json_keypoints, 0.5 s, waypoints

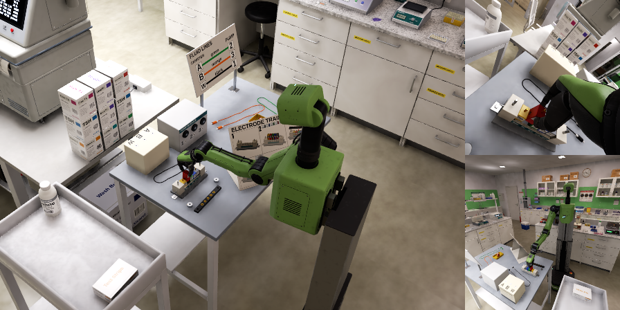R 659 -277 976, 1 -5 -100, 98 -21 2, 14, tips 15 25 125, 16 64 125, 7 44 68, -10 41 61. Base. Camera -229 1077 2586, 32 -66 -68, -88 -46 3
{"arm": {"points": [657.3, -270.7, 1096.0, 642.1, -273.7, 975.8, 675.4, -280.8, 976.6], "thumb": [14.8, 24.9, 124.6], "index": [15.5, 64.0, 125.3], "middle": [6.5, 43.8, 68.4], "ring": [-9.9, 41.0, 61.1]}, "base": [0.0, 0.0, 0.000]}

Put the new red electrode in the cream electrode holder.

{"arm": {"points": [653.5, -269.3, 1084.1, 648.5, -271.1, 963.8, 668.0, -275.6, 964.7], "thumb": [16.0, 30.9, 123.4], "index": [15.6, 58.9, 124.4], "middle": [6.5, 43.7, 68.2], "ring": [-9.9, 41.0, 61.4]}}
